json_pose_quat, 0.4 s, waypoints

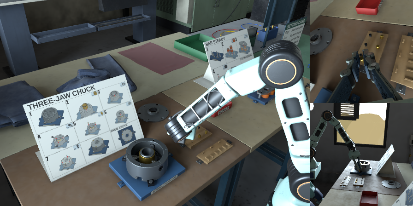R 482 -91 105, 28 -74 -61, -93 -36 0, 11. Camera 69 690 805, 50 -67 -55, -79 -61 3
{"arm": {"position": [0.482, -0.091, 0.105], "rotation": [0.250, 0.739, -0.509, 0.363], "gripper": 0.011}}

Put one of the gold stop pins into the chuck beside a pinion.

{"arm": {"position": [0.528, 0.003, 0.136], "rotation": [0.192, 0.808, -0.389, 0.400], "gripper": 0.001}}
